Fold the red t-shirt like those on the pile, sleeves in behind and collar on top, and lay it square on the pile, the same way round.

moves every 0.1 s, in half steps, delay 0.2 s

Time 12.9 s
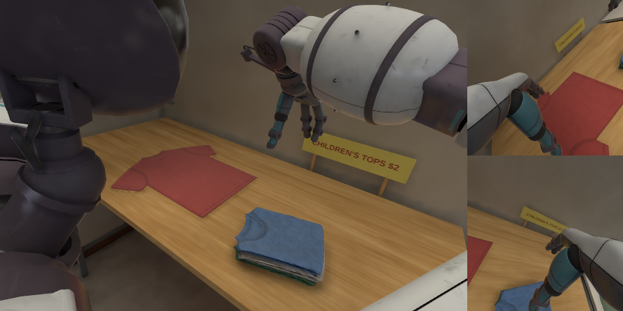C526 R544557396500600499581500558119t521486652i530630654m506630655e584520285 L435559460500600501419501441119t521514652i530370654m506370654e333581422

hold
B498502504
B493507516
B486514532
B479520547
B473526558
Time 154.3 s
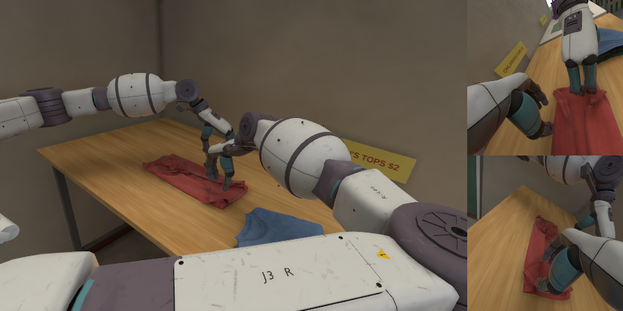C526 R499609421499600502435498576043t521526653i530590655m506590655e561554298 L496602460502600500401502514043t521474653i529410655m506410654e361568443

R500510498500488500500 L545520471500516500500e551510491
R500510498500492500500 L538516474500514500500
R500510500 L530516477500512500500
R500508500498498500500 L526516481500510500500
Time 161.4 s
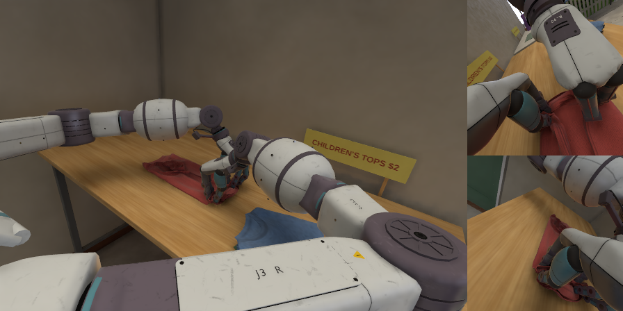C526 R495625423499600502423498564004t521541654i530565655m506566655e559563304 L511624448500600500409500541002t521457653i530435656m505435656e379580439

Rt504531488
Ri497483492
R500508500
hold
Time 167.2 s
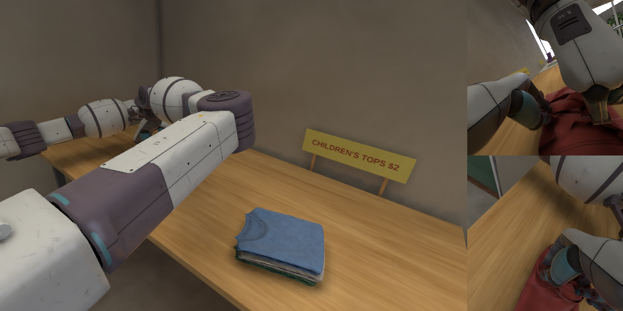C526 R434619464537589473431545557000t518546653i526564654m506566654e501544378 L451618490537589473417544533000t521453653i533436656m506435654e335596438

R489502509 L498504502502500500500
R492504505
R492502505 L498502500
L498500500
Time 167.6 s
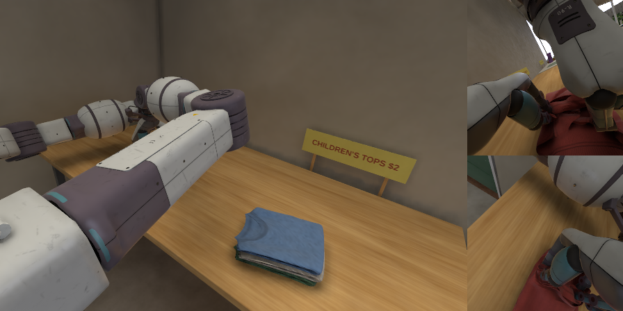C526 R431620466537589473432545557000t518546653i526564654m506566654e498544380 L450619490537589474417544534000t521453653i533436656m506435654e335596437

hold
hold
hold
hold
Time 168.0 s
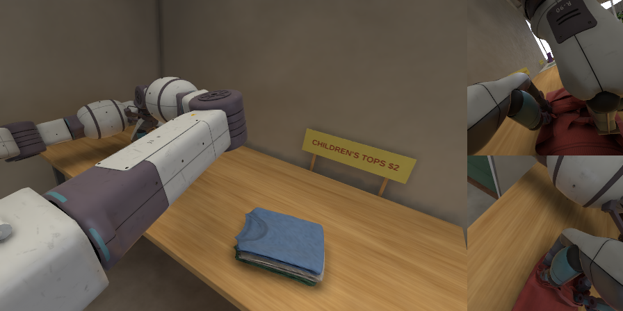C526 R430620467537589473431545557000t518546653i526564654m506566654e497544380 L450619491537589474417544534000t521453653i533436656m506435654e334597437

Rt506524491i503485494m500495497 Lt503476491i496517493m500506497
Rt505507497i504502499m499507499 Lt501494496i498497499m499493499
Rt503488500i503518501m500517500 Lt500513500i499484501m500480501
Rt502481500i502523500m500514500 Lt501519501i499480500m500484500
Rt502478501i501520500m500516501 Lt501522501i499480499m500483500
Rt501489501m500509501 Lt500511500i499489498m500492500
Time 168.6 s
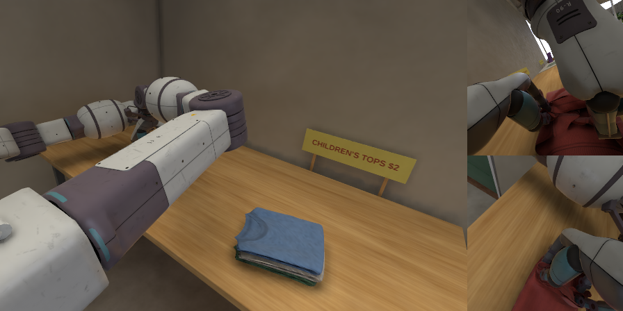C526 R430620467537589473431545557006t520546652i529569654m506574653e497544380 L450619491537589474417544534005t521454652i531430656m506427654e334597437

Rt500498500i500503500 Lt500503500
Rm500501500 Lt500499500i500499500
hold
hold
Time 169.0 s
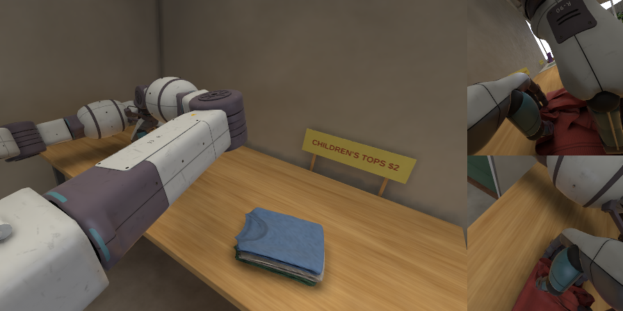C526 R430620467537589473431545557042t522527653i530589654m506588655e497544380 L450619491537589474417544534042t521473653i530411654m506411654e334597437

L502500500
R502500498 L504498498
R504498498 L506496497
R504498498 L506496497
R502498498 L506498497e500494502
R502498498 L504498498e500494502
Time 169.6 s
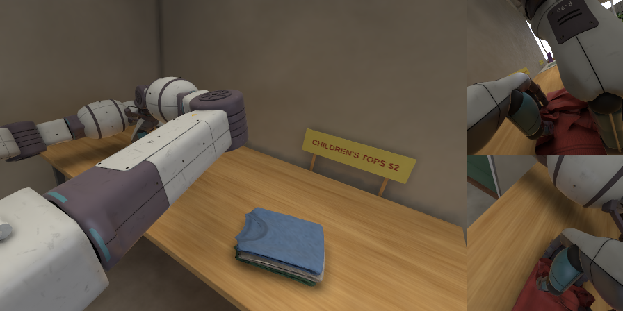C526 R431620467537589473431545557041t521528653i530589654m506588654e497544380 L451619490537589474417544534041t521473653i530411655m506411654e335596437

R504498498 L504496500e502496502
L506498497e502500502
R504500498 L506498497e502500502
R502498498 L506498497e502498500
